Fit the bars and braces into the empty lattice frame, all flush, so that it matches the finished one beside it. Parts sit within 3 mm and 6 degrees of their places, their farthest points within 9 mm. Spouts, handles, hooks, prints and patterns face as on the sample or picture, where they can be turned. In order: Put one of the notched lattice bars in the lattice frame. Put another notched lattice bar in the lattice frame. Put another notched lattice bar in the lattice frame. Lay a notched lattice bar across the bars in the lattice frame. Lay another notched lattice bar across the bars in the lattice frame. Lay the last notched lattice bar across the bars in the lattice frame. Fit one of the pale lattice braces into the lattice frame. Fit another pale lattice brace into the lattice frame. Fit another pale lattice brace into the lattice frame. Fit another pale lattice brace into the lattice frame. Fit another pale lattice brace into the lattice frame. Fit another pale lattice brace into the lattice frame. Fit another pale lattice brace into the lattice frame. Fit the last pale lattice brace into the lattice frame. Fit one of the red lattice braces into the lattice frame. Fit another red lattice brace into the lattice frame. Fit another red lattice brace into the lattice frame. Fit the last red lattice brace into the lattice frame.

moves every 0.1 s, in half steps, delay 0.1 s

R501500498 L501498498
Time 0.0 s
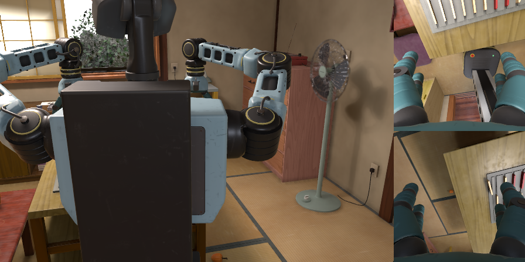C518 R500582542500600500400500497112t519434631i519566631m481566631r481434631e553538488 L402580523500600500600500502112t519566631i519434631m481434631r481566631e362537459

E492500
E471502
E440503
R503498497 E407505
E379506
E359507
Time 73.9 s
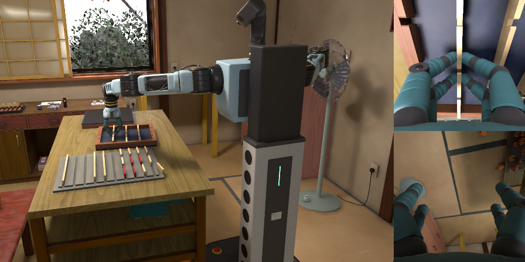C518 R582610718500600500400500491102t518441631i519559631m481559631r481441631e651551684 L397640661499600501598501520000t518508629i519492630m481492631r481508630e436568596

hold
hold
Lt500475484r500460466
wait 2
L502504498t500486493i500524485m500525485r500476486
L502502498t500499500i500499500m500499500r500499500
L502496498t500502500i500498500m500498500r500502500
L500492498t500504500i500497500m500497500r500504500
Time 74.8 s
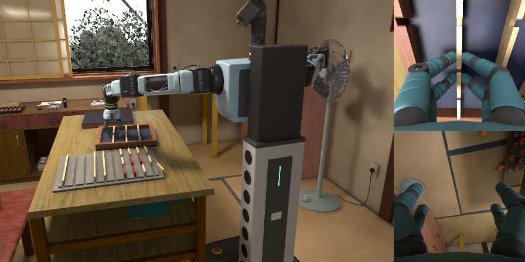C518 R582611718500600500400500491102t518441631i519559631m481559631r481441631e651551684 L397640661498600502598501520004t518509630i519489631m481490631r481509631e435568596

L500486498t500510500i500491500m500490500r500510500
L501478496t500512501i500490500m500490500r500511500
L505470487t500507501i500493500
L506466472m500497500r500504500
L509468445i500499500
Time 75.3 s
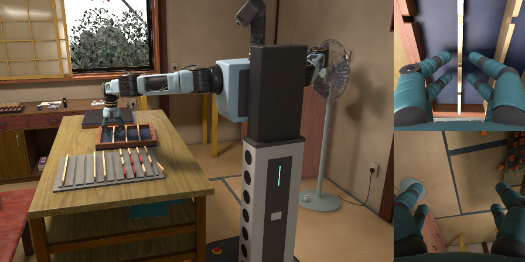C518 R582610718500600500400500491102t518441631i519559631m481559631r481441631e651551684 L397636659498600503598501520024t518520631i519480631m481480631r481520631e435566592

L511472416500498498500
L515480388
L518488371498496498500
L520494363
L519496361498496498500
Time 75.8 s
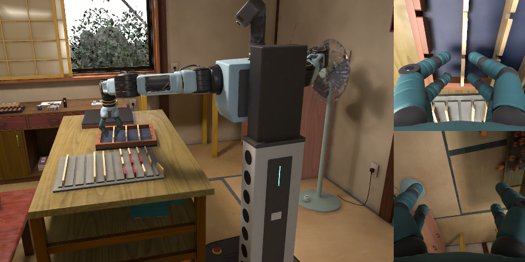C518 R582610718500600500400500491102t518441631i519559631m481559631r481441631e651551684 L399633638498600503598501522024t518520631i519480631m481480631r481521631e437563570

L519498361e537482388
L519498361497496497500e547486394
L521500359
L521500359497496497500
L521502359
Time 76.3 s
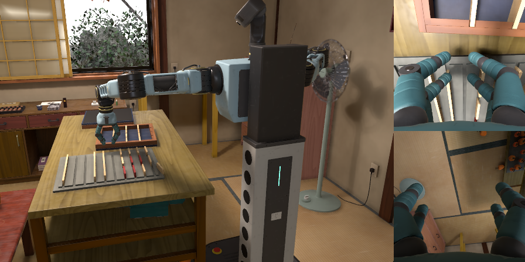C518 R582610718500600500400500491102t518441631i519559631m481559631r481441631e651551684 L403632609499600502597501524024t518520631i519480631m481480631r481521631e447559548

L519502361498496498500
L518504365e570486428
L516506374498496498500e567490439
L516510392e555494453
L514514413e540496469
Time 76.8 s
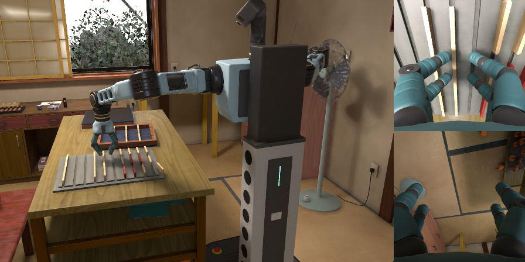C518 R582610718500600500400500491102t518441631i519559631m481559631r481441631e651551684 L406634582500600501597500526024t518520631i519480631m481480631r481521631e461555533

L510514441498498498500
L507514464
L504510481
hold
hold
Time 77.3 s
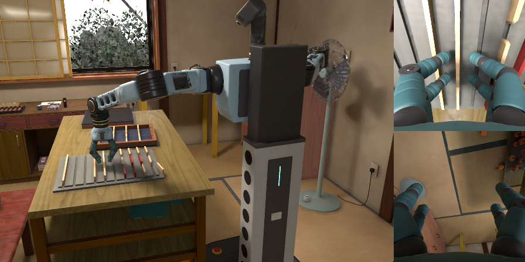C518 R582610718500600500400500491102t518441631i519559631m481559631r481441631e650551684 L407636574500600500596500527024t518520631i519480631m481480631r481521631e464555530

hold
hold
L500516500500498502500t500496500i500505500m500505500r500496500
L500530498
L500528498t500496500m500505500r500496500
L500516498t500496500i500505500m500505500r500496500
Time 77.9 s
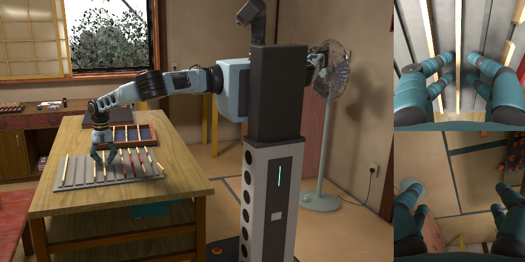C518 R582610718500600500400500491102t518441631i519559631m481559631r481441631e650551684 L407640574500600500596500528016t518516631i519484631m481484631r481517631e463556531

Lt500496500i500505500m500505500r500496500
Lt500496500i500505500m500505500r500496500
Lt500495500i500505500m500505500r500496500
Lt500496500i500505500m500505500r500496500
Lt500495500i500505500m500505500r500496500
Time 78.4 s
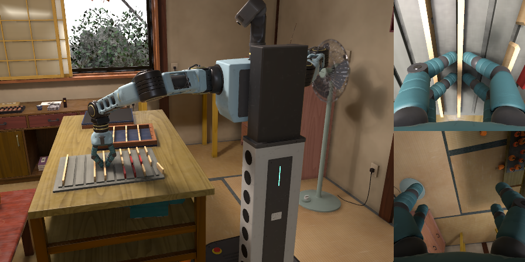C518 R582610718500600500400500491102t518441631i519559631m481559631r481441631e650551684 L407641574499600500596501528004t518511631i519490631m481490631r481512631e463556531

Lt500501500i500499500m500501500r500496501
L504494499t500498499i500503499m500503499r500499500
L504484499t500487493i500521489m500521489r500482491
L502470500t500475486i500536475m500536475r500467477
L502454500t500470479i500543463m500543463r500459465
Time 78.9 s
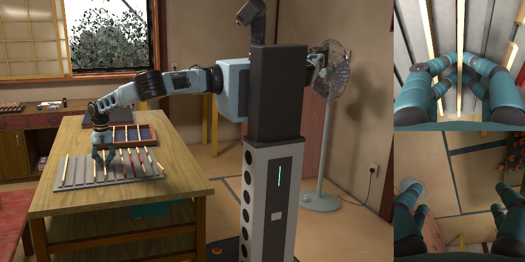C518 R582610718500600500400500491102t518441631i519559631m481559631r481441631e650551684 L407639574500600500596500528000t518509630i519492631m481492631r481509631e464555531

L502436510502498500500e511492494
L503422524502494500500t500471481m500541464e507490496
L503426553500482500500t500472481e491496506
L502438577500468500500
L502456604500458500500
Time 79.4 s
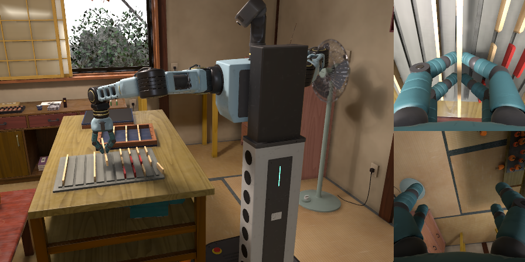C518 R582610718500600500400500491102t518441631i519559631m481559631r481441631e650551684 L407625581499600500593501536000t518508630i519492631m481493631r481508630e463553531

L503472620500454500500
L503484630502452500500
L504492632502450502500e431518570
L504496632502450502500
L505498630502450502500
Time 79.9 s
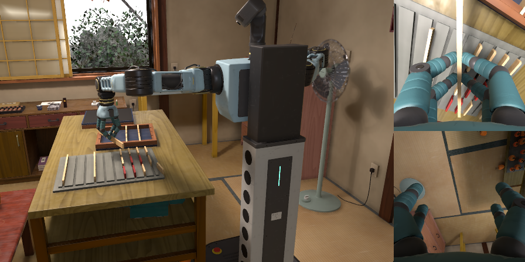C518 R582611718500600500400500491102t518441631i519559631m481559631r481441631e651551684 L407622608499600500576501565000t518508630i519492631m481493631r481508630e449555544

L505498630502450502500
L506498632502450502500
L504498632500450502500
L504498632500450502500
L504500632500450502500
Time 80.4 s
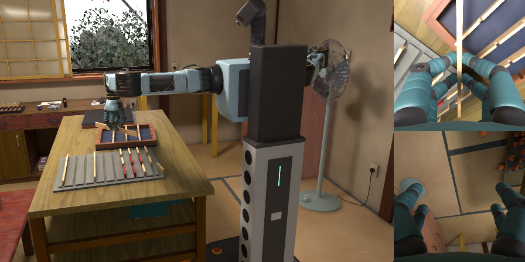C518 R582610718500600500400500491102t518441631i519559631m481559631r481441631e651551684 L407621635499600499548501588000t518508630i519492631m481493631r481508630e438560565

L506498632502450502500t500473482i500542462m500541463
L505502630502450502500
L505506630503450503500
L504520626501452504500e503520630
L503536618501452504500e513518628
